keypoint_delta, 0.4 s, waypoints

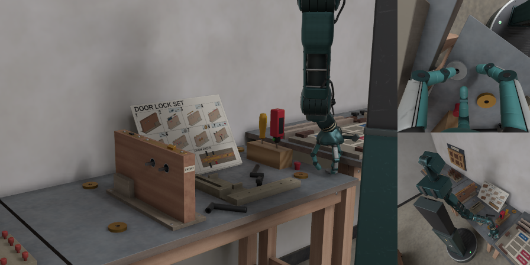R 487 563 1802, 3 100 2, -78 3 -62, 49, tips 0 -26 149, 31 18 153, -31 18 153. Base. Camera 592, 0 23 97, 100 0 0

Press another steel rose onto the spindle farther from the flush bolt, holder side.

R514481511507502508481498487t500471504i500501500m500500500 B500500499
